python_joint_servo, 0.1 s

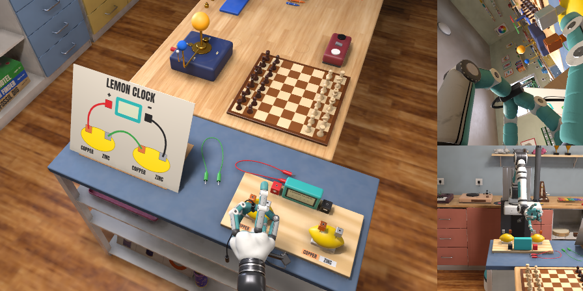R joints -5 26 131 -17 -67 -89, 680 127 179, 93 36 0, -36 93 -10, 9, tips 0 -12 131, 89 -28 145, 7 11 132, -7 10 132, -89 -29 145. Torso joints 549. Base. Camera 237 17 1008, 55 26 -79, 42 -91 0
arm.servo_j([-0.094, 0.453, 2.280, -0.295, -1.176, -1.551])
arm.gripper.move(0.009)
arm.move_thumb(0.000, -0.012, 0.131)
arm.move_index(0.089, -0.028, 0.145)
arm.move_middle(0.007, 0.011, 0.132)
arm.move_ring(-0.007, 0.010, 0.132)
arm.move_little(-0.089, -0.029, 0.145)
torso.move(0.549)
base.move(0.000, 0.000, 0.000)

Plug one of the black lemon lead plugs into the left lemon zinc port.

arm.servo_j([-0.028, 0.551, 2.184, -0.362, -1.187, -1.527])
arm.gripper.move(0.000)
arm.move_thumb(0.000, 0.001, 0.121)
arm.move_index(0.089, -0.029, 0.145)
arm.move_middle(-0.001, -0.001, 0.122)
arm.move_ring(0.001, -0.001, 0.122)
